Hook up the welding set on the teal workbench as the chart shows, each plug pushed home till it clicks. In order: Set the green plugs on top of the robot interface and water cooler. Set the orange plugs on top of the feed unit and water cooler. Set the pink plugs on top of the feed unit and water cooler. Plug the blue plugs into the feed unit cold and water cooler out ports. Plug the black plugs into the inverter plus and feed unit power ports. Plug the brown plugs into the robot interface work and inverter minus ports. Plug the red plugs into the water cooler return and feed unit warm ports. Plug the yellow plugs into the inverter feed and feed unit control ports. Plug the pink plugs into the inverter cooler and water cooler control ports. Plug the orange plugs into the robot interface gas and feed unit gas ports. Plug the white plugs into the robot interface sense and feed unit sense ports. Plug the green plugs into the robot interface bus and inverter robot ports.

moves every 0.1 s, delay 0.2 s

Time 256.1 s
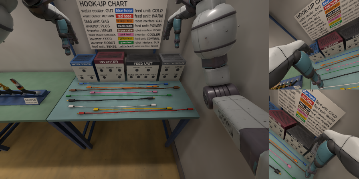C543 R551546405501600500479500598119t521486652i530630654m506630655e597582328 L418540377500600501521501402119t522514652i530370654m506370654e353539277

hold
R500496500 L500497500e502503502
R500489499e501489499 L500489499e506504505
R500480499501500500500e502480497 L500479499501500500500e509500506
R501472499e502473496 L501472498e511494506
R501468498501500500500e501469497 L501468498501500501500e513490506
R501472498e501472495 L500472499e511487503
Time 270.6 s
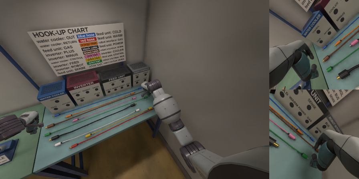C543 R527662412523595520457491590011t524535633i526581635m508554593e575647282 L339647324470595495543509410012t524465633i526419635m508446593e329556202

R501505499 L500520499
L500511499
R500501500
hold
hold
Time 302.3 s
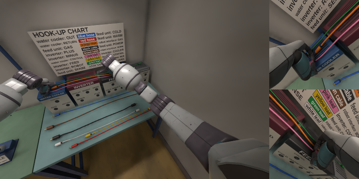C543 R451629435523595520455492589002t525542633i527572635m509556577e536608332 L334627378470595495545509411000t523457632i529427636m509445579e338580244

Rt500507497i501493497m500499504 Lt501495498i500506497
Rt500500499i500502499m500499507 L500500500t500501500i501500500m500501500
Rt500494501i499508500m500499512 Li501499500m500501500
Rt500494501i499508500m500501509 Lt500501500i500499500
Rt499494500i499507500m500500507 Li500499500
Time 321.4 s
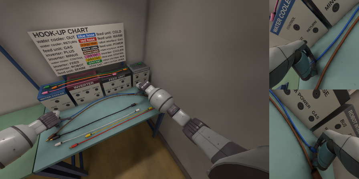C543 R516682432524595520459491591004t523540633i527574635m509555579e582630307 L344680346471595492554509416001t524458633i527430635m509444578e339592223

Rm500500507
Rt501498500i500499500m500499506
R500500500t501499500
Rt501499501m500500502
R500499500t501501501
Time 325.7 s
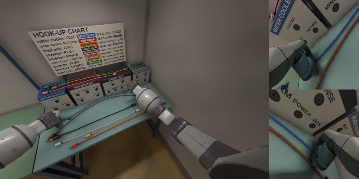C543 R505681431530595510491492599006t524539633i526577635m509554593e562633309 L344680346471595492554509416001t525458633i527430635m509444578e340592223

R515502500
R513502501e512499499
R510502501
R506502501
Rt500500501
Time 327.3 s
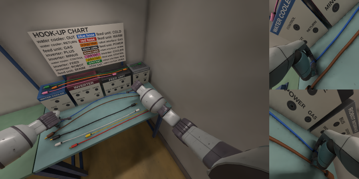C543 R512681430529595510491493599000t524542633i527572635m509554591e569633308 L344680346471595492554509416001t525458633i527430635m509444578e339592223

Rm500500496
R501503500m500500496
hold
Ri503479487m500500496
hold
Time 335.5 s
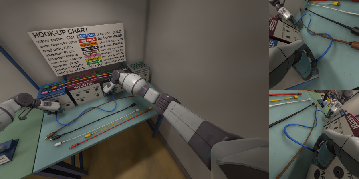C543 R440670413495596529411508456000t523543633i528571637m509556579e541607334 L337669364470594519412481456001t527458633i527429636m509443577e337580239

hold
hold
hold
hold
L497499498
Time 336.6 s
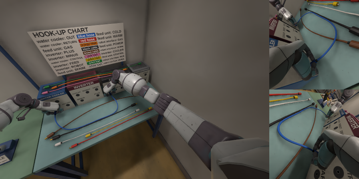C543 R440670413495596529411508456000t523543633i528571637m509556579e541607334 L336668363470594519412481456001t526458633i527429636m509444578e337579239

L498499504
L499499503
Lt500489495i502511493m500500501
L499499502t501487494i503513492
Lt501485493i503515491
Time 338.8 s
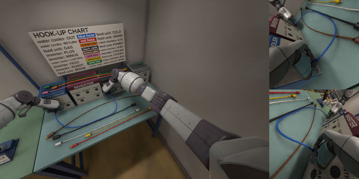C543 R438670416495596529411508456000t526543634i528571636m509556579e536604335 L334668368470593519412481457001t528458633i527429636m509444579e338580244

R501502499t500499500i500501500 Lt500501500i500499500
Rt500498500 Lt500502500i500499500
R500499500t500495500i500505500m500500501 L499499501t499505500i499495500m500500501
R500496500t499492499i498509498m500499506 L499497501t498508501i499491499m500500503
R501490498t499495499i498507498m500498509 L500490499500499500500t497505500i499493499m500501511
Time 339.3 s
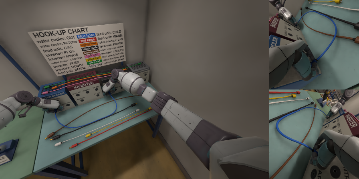C543 R438670416495596529411508456003t526541634i528574637m509556579e537605335 L334668368470593519412481457004t528460633i527427636m509444579e338580243

R503484495500501500500t499499500i499502499m500499509 L502483496500498500500t497500500i499497500m500501509
R507482491501504501500m500500507 L505481490501495500500t498497500m500500513
R512483488501508501500i500499500m500501505e532508497 L509485485501491499500t499499500m500499509
R516488488500513502500e536511495 L510490482502486499500m500500503
R518490491500516502500t500499500i499501500 L509493484504483499500t500501500i500499500
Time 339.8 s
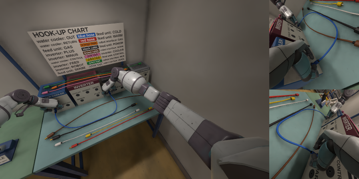C543 R440664413495595530409508458011t524535633i527581635m509554590e543606334 L335662365469593519414481453012t524465633i526419635m508446591e336577239

R519495493500517502500 L509497485504482498500m500500498
R519496494501518503500t500498500i500502500 L508498487504482498500t500501500i500498500
R519497494501518503500t500499500i500501500 L508499487504482499500m500500499
R520498494501518502500t500499500i500501500 L509499486504482499500t500501500
R520498494501518502500t500499500 L509499486504481499500t500501500
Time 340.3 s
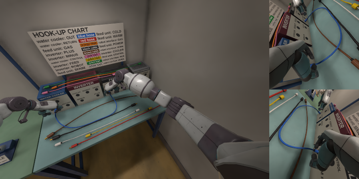C543 R449659408501595531401505487013t524535633i526582635m509555593e561612330 L340659357466593514432486428013t524465633i526418636m509445594e332570225

R519499493501517502500 L509500485504481499500
R522500492501517502500 L510500482504481499500
R524501490501518502500 L511500480504482499500
R527501489501518502500 L512500479504482499500
R527501489501517502500 L514500479504481499500
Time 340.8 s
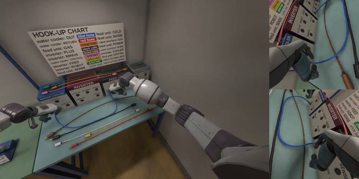C543 R461659404507595531402501520014t524533633i526583635m509555593e573619321 L345659348464593508461493408014t524466633i526417636m509446593e330567216

R527501490501518501500 L513500479503481499500
R525502490501518501500 L512501480503481499500
R524502491501518501500 L511501482504481499500
R523502490501518501500 L511502482504482499500e501502497
R522502490501518501500 L510501483503482499500e501503500
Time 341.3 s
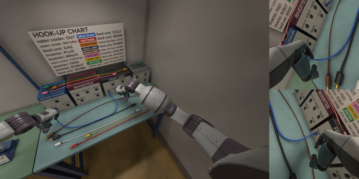C543 R475659398514595529414497552014t524533633i526583635m509555593e583627310 L351659336465594502495500400014t524466633i526417636m509446593e330566209

R521502491501517501500 L510502484503481499500e502507501
R519503492501517501500 L510503486503481499500
R517504493501518501500 L509503488503482500500
R517509492501516501500 L507507488502484500500
R517510492501512500500 L507508489502487500500
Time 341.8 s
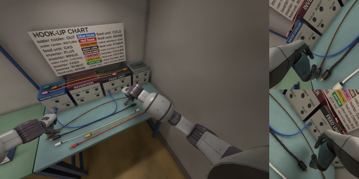C543 R488660393519595525436493577014t524533633i526583635m509555593e587634299 L357660327468595497530507405014t524466633i526417636m509446593e330568208

R516512493500507500500 L507508491501492500500
R512513494500503499500 L505509493
R507509497 L503506496
hold
R499500500500500500500
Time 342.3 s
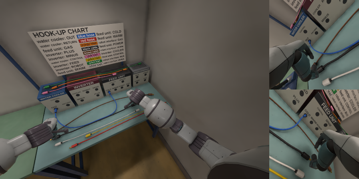C543 R496666389522595521452491587014t524533633i526583635m509555593e588639291 L361664322470595495547510413014t524466633i526417636m509446593e332574209

R499500500
R499501500 L500501501
R497505499 L505505503
R495511497 L509510504499501500500
R494516496500499500500 L509516504
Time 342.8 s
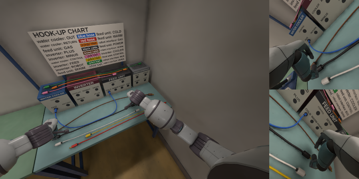C543 R497667389522595521452491587014t524533633i526583635m509555593e589639290 L361665321470595494547510412014t524466633i526417636m509446593e332574209

R495518497 L506518504500502500500
R497521498 L505521502
R498520499 L503521501
R499516500500500500500 L502517500
R500512500 L501512500
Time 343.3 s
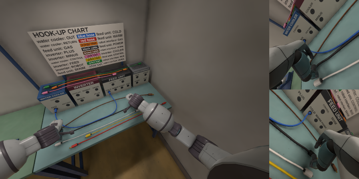C543 R494675387522595521452492587014t524533633i526583635m509555593e587641287 L365673323470595494545509411014t524466633i526417636m509446593e335582211

R500508500 L499508500e500501502
R500505499t500502500i500498500e502500501 L499506499
R500503500t500505500i500495500 L496502495
R500502501 L491501491
Ri501495500 L488501490t500501500
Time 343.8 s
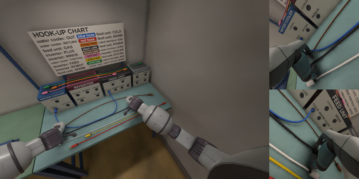C543 R494681387522595521452492587014t524534633i526582635m509555593e587642285 L365679323470595494545509411014t524466633i526417636m509446593e336585212

Rt500497500i500499500 L488501492
R500502500t501504498i501493497m500500498 L490501495
Rt502512494i502486493m500499496 L492500497
Rt503519491i504482490 L496500498
Rt503518492m500500496
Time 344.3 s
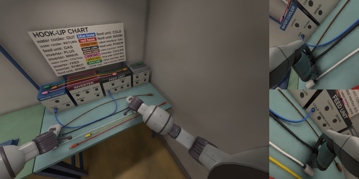C543 R494681387522595521452492587009t524537633i526578635m509555593e587642286 L360680319470595494545509411015t524467633i526417636m509446593e334580209

Rt502515495i502485493m500500496
Rt502510497i500488495m500500496 Lt500498500i500502500
Rt503512496i501487494m500500496 Lt500495500i500506500
Rt503514495i503485493m500500496 L499501501
Rt503516493i503483491m500500496 Li501506500
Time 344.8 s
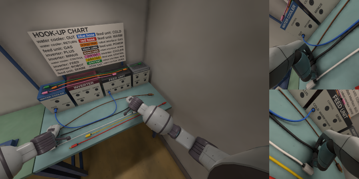C543 R494682387522595521452492587005t523539631i527576634m509554586e587642286 L359680318470595494545509411015t524467633i526417636m509446593e334579208

Rt504518492i504481490m500500497 L500501500t500503500i500501499
Rm500501498 L500501500t501495497i501507496m500500498
Rm500502498 Lt502487494i503514492m500501496
Lt503481492i504518490
Lt502484493i503516492m500500496
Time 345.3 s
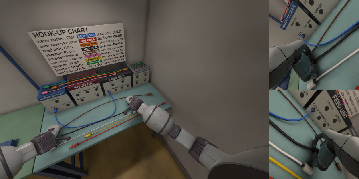C543 R494681387522595522452491587003t523540631i537574634m509554580e587642286 L359680318470595494545509411009t524464633i526423635m509446593e334579208

Lt502487495i501514494m500500496
Rt507516494i490483490 Lt501491498i499510497m500500496
L500501500t501493498i501508497m500500496
Rt508516494i492482489 Lt502492497i502510496m500500496
Lt502489496i502512494m500500496
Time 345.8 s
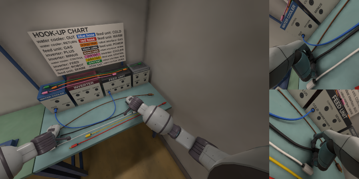C543 R494681387522595522452491587002t522542630i539573634m509556578e587642286 L359680318470595494545509411006t524462632i527425635m509446586e334579208

Lt502487495i503514493m500500497
Lt502485494i503515492m500499498
Rt506517493i501481489 Lt502483493i503517491m500498498
Lt503481492i503519490
hold
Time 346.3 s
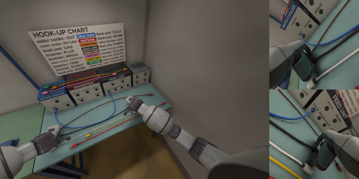C543 R494681387522595521451492587005t525540631i529575635m509556578e587642286 L359680318470595494545509411006t524462632i527425635m509446580e334579208

Ri495480487
hold
hold
Rt505518494i502482490
hold
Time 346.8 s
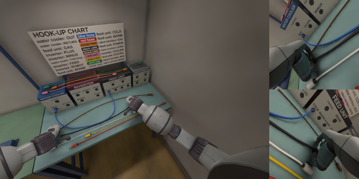C543 R494681387522595521452491587005t526540631i530575635m509556578e587642286 L359680318470595494545509411006t524461632i528425635m509444579e334579208

R500498500 L500499500
R499492500 L500494501500501500500
R498483500500498500500t503517493i503483490 L501486502500502500500t503483492i502517490
R497473500500495499500t502513495i502487493m500500499 L503477503499505500500t503487495i501514493m500500499
R495467502499492499500t501509497i501490495m500500498 L504471507499509500500t503491496i502510495m500499498
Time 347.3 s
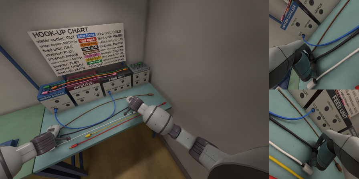C543 R494680387522595521451492587006t528539632i527575635m509556578e587642286 L359679318470595494545509411006t524462632i528425635m509444579e334578207

R491464509499487498500t500508498i501491496m500500499 L505466517498513500500t502493497i501508496
R488464515499484498500t500510496i502489494 L505465525498516500500t502491497i502509496m501500500
R487469519499483498500t501513495i503487493m500500501 L506469530498518500500t502488496i502511495m500501501
R487477520498483498500t501515494i503485492 L506477531498518500500t502486494i502513493
R489483519498483499500t501517492i503483490 L508483530498518500500t502484494i503515492
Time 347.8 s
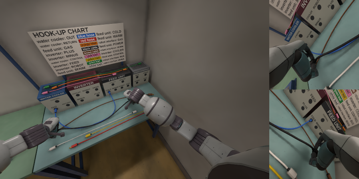C543 R491664390521595525438493578007t528539633i526576635m509556577e589635297 L360665324468595497530508405008t524463632i527425635m509443577e331570208

R490488517499482499500t502519492i503481489 L512488529498518500500t502483492i503517490
R492493515499482499500 L515493527498518500500t503481491i504519489e501504516
R494496513499483499500t502518492 L519497525498517500500e502505518
R496498512499483499500 L521499525499517499500
R496499511498483499500 L524500525499518499500
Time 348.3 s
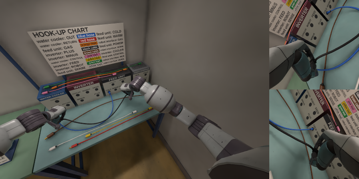C543 R484654400516594530414498552006t527540633i526576635m509556578e590624310 L367654342467594505493503400006t524462632i527425635m509444578e331571214

R496500510498483499500 L526500525498518500500
R495499510499482499500 L527499526498518500500
R496499510499482499500 L528499526498518500500
R497499509499483499500 L528499526498517500500
R497500509499483498500 L530499526498517500500
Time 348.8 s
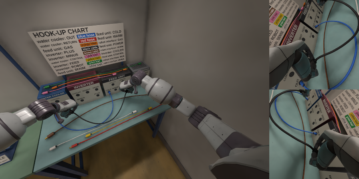C543 R481654406509594532403501525006t527540633i527576635m509556578e590616319 L378654355469594512464500407006t524461632i527426635m509444578e334577227

R496500509498483498500 L531500526498518500500
R495500509498483498500 L531501527498518500500
R495503508499483498500 L533504527498518500500
R496508506499483498500 L535509526498518500500e516508538
R496514505499484498500 L536515525498517500500e518510539
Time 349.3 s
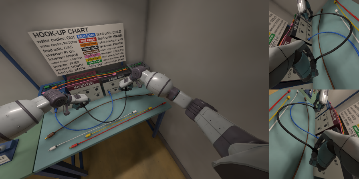C543 R479654411501595532401505489006t527540633i527576635m509556578e585609326 L396654371473595519432495426006t524461632i527426635m509444578e339582245

R495519506499484498500 L536520526498517500500
R494523508499486498500 L530522526498514500500
R492523513499491499500 L518520527499509500500
R492522515500496499500 L507517525500505500500
R494518514500499499500 L499513521
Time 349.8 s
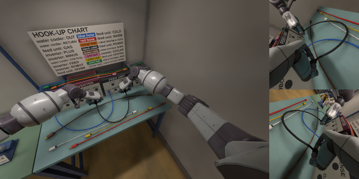C543 R476662414495595530409508460006t527540633i527576635m509556578e575607331 L415662385479595522413492451006t524461632i527426635m509444578e350588265

R496511513 L496507517
R497505510 L495503512
R498504506 L497502507
Rt501516492i504482489 L498501503t503485494i503515492
Rt500512495i503485492 Lt502489496i502512494m500499499
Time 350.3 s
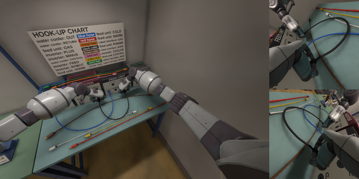C543 R473670422494595529411508456006t527540633i527576635m509556578e564605334 L416668396480595523411492455006t524461632i527426635m509444578e358592274

Rt500508497i500488493m500500499 Lt501493498i501508496
Rt501505499i497490495
Ri500491495 Lm500500501
Rt502507498m500500501
hold
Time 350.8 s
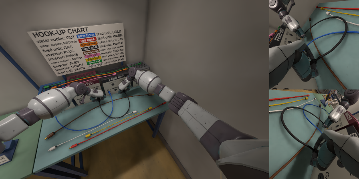C543 R473670423495595530410508456007t525538632i527575635m509556577e563605334 L415668397480595523411492455007t525462633i527426635m509443577e358592274

R499501501 L500500502
R497502502 L500500505
R496502503 L499500507
R497501504 L498500507
R498500504 L498500505
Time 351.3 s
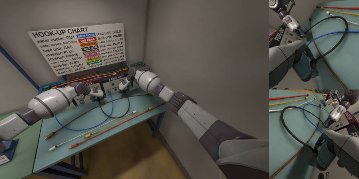C543 R472671423495595529410508456007t526538633i527575635m509556578e562605334 L415668398480595523411492455007t524463633i527426635m509443578e359592275

R497500504 L498500504
R497499504 L498499504
R497498505 L498499505
R498498505 L499499505
Lt501490496m500501500
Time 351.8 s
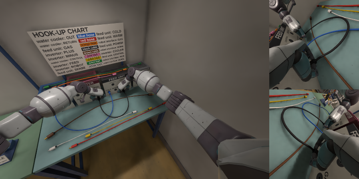C543 R470671425494595529410508456007t526538633i527575635m509556578e558604335 L414669401480595523411492455007t525463633i527426635m509443578e360592277

Rt500511496i502490495 L499499502t501488495i502510495
Rt500513495i502488494 Lt501486494i503512493
Rt501515494i503486493 Lt501484493i503514492
R499500502t501518492i503484491 L498500503t501482491i503517490
R498500506t501519491i503482490 L497499505t501481491i503518490
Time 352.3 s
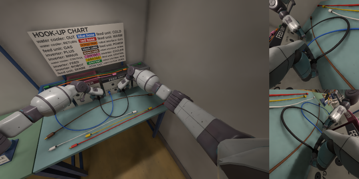C543 R470671426495595530410508456007t526538633i527575634m509556578e557603336 L414668402480595523411492455007t526462633i527426635m509444578e361592277

R497500508 L496498507t501479491i503520490
R496499509t502519491 L495499509
R496500509 L495500509i504520489
R496500509 L495500509e503496505
R496501510 L494501509
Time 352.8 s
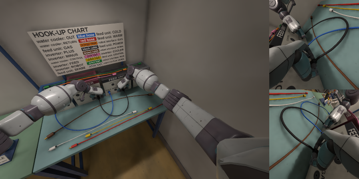C543 R469671429495595529411508456006t525539632i527575634m509556578e554602337 L413668404480595523411492455006t526462633i528426635m509444578e362592279

R496501509 L493501509
R497501507 L495502507
R497501507500500500500
hold
hold
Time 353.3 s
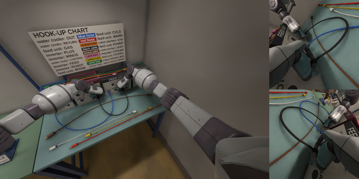C543 R468671431494595530411509456006t527539632i527575634m509556578e551601339 L412668406480595523411492456006t526462633i527426635m509444578e362592281

R498501505t499511496i501489495 L495502506t500488495i502512494
R499501503t500501500i500499500 L496502504t500499500i500501500
R500502501t500499500i501500500 L497502502t500501500i500499500
R500502500i501500500 L498503501
Rt499499499i500500499 L499504499t499501500
